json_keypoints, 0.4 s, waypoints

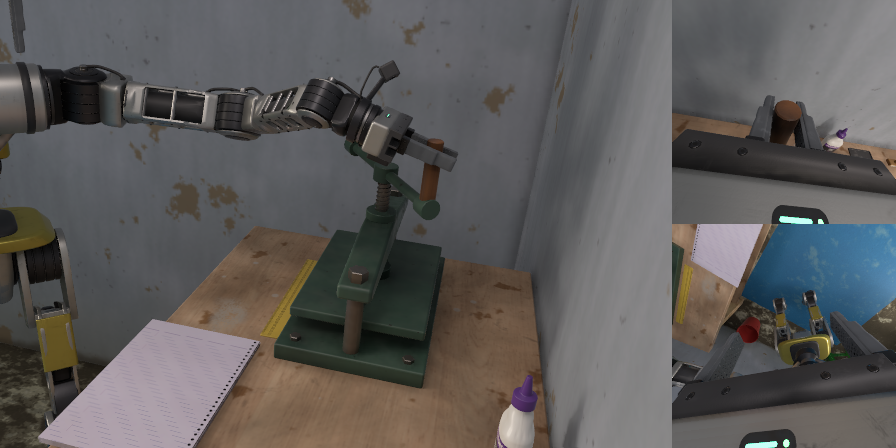R 338 29 482, 0 0 -100, 0 -100 0, 110. L 638 616 357, 69 67 -28, 70 -72 0, 25. Camera 1293 -4 624, -77 50 -40, 52 85 8
{"right": {"points": [338.0, 29.0, 601.6, 338.5, 94.3, 481.8, 338.5, -35.7, 481.5]}, "left": {"points": [555.4, 535.3, 390.3, 653.5, 599.9, 357.1, 622.3, 631.9, 357.1]}}

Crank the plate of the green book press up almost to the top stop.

{"right": {"points": [339.8, 29.5, 601.1, 340.0, 94.8, 481.3, 339.9, -35.2, 481.0]}, "left": {"points": [548.7, 634.8, 390.0, 638.3, 709.6, 357.3, 612.9, 732.2, 357.3]}}
